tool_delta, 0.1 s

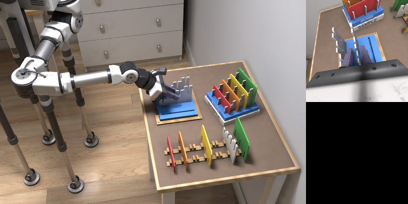R 54 1011 1020, 76 64 12, 15 0 -99, 24. Base. Camera 1881, -2 72 70, 100 3 0

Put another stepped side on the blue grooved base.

R501500500500500500505 B500500500
